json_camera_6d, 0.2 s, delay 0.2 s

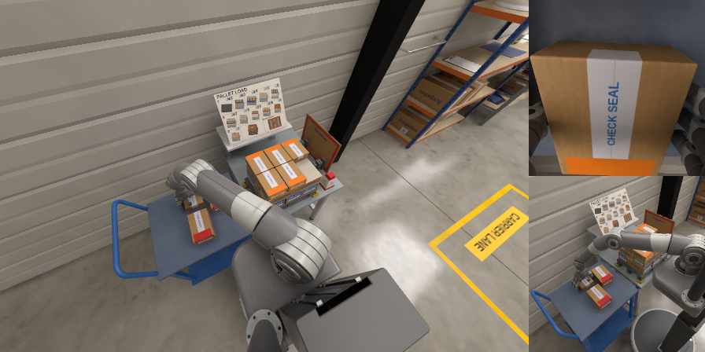R -476 146 1163, -7 43 90, -91 34 -23, 134, tips 0 -80 176, 30 77 179, 0 77 178, -30 77 178. Base. Camera 1078, 0 -57 -82
{"arm": {"position": [-0.476, 0.146, 1.163], "rotation": [0.409, 0.837, -0.364, -0.910, 0.343, -0.235], "gripper": 0.134, "thumb": [0.000, -0.080, 0.176], "index": [0.030, 0.077, 0.179], "middle": [0.000, 0.077, 0.178], "ring": [-0.030, 0.077, 0.178]}, "base": [0.000, 0.000, 0.000]}

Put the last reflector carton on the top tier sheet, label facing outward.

{"arm": {"position": [-0.472, 0.144, 1.163], "rotation": [0.409, 0.837, -0.365, -0.910, 0.342, -0.234], "gripper": 0.104, "thumb": [0.000, -0.067, 0.176], "index": [0.030, 0.060, 0.178], "middle": [0.000, 0.059, 0.178], "ring": [-0.030, 0.059, 0.178]}, "base": [0.000, 0.000, 0.000]}
